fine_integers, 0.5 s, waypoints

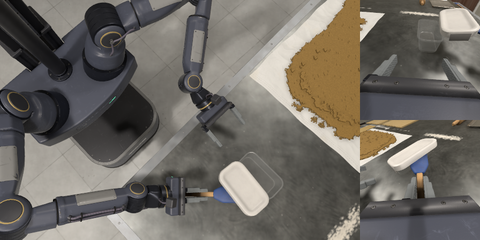R 654 47 97, 63 66 -40, 69 -72 -9, 15. L 579 266 63, 92 -4 -39, -4 -100 0, 104. Camera 593 14 1045, -17 16 -97, 71 70 -1
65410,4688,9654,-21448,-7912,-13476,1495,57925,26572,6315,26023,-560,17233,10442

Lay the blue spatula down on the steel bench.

63954,160,6291,-22403,-7943,-13487,0,57926,26566,6259,26024,-551,17233,10442
